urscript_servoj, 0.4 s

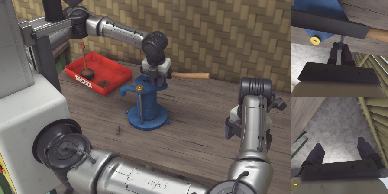R joints 104 70 -93 109 98 -98 39, 461 -401 357, 0 0 -100, 0 -100 0, 94. L joints 92 26 -96 95 85 -86 100, 554 89 256, 10 6 -99, 50 -86 0, 14. Torso joints 306. Base. Camera -169 -809 1083, 47 63 -62, 79 -62 -4
servoj([1.8170, 1.2303, -1.6258, 1.8969, 1.7048, -1.7128, 0.6730]) # right
rq_move(0) # right
servoj([1.6131, 0.4520, -1.6742, 1.6582, 1.4846, -1.5034, 1.7381]) # left
rq_move(217) # left
set_torso([0.306])
set_base([0.000, 0.000, 0.0000])

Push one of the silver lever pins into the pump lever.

servoj([1.6081, 0.4559, -1.6697, 1.5964, 1.4849, -1.5001, 1.6723]) # left
rq_move(236) # left
set_base([0.000, 0.000, 0.0001])
